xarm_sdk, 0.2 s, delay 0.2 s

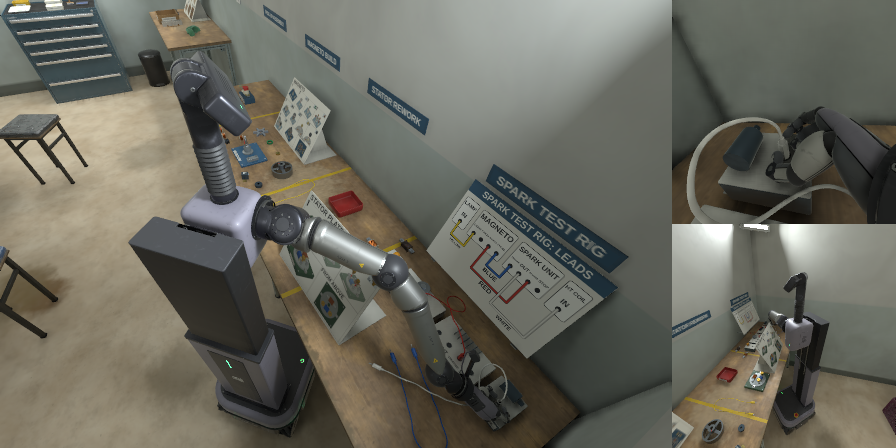R -73 -803 61, 47 -69 -55, -81 -58 3, 12, tips 12 22 91, 14 57 91, 5 37 62, -8 34 56. Base. Camera -432 -428 986, 66 19 -73, 30 -95 3
arm.set_servo_cartesian([-72.5, -802.6, 61.4, 176.8, -56.6, -51.8])
arm.set_gripper_position(126)
arm.move_thumb(12.2, 22.3, 90.8)
arm.move_index(14.4, 56.9, 91.1)
arm.move_middle(5.4, 36.7, 62.0)
arm.move_ring(-8.1, 33.7, 56.0)
base.move(0.0, 0.0, 0.0)

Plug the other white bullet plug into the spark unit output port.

arm.set_servo_cartesian([-74.1, -800.2, 71.4, 176.6, -56.7, -51.6])
arm.set_gripper_position(142)
arm.move_thumb(13.8, 21.4, 90.9)
arm.move_index(13.9, 57.6, 91.6)
arm.move_middle(5.3, 36.8, 61.9)
arm.move_ring(-8.1, 33.7, 56.3)
base.move(-0.1, 0.1, 0.0)
